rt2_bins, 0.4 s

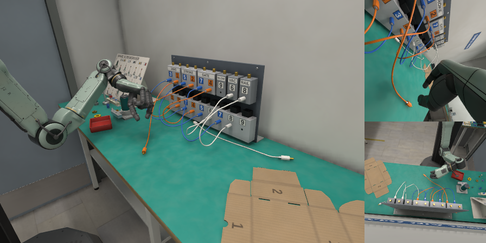R 528 130 867, -1 -59 -81, 91 -34 24, 11, tips 20 34 148, 21 77 149, 8 52 89, -14 48 79. Base. Camera 516 -690 1194, 19 89 -41, 97 -23 -5

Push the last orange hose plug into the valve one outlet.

0 128 96 94 93 166 138 238 128 130 128 128 127 128 128 128 127 128 128 128 128 128 128
